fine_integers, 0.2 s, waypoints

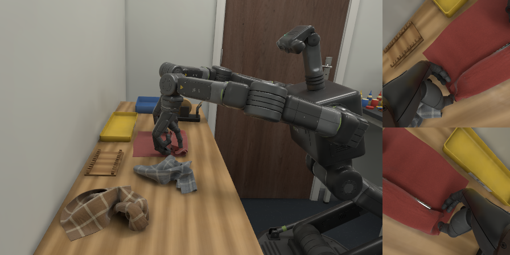R 634 -108 831, -50 1 -87, 87 -2 -50, 30, tips 15 24 124, 24 69 125, 6 69 125, -10 40 66, -21 39 60. L 627 106 830, -50 1 -86, -86 3 50, 30, tips 15 -24 124, 24 -69 125, 6 -69 125, -10 -40 66, -22 -39 60. Base. Camera 668 1080 1231, -9 -94 -32, -100 8 6
63410,-10820,83061,-19515,-19001,5107,2985,1497,2439,12444,2353,6906,12531,624,6943,12517,-1001,4001,6590,-2146,3903,5966,62693,10562,82974,18974,-19568,-5241,2998,1462,-2429,12444,2381,-6906,12545,645,-6948,12499,-982,-4027,6577,-2168,-3868,5964,0,0,0

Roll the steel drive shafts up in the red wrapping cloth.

63602,-10809,83325,-19580,-19072,4989,2991,1481,2453,12443,2419,6917,12588,662,6978,12466,-1005,3992,6589,-2123,3905,5969,62883,10563,83239,19056,-19644,-5154,2987,1461,-2353,12425,2384,-6898,12547,647,-6930,12493,-985,-4018,6575,-2146,-3865,5963,-18,1,0
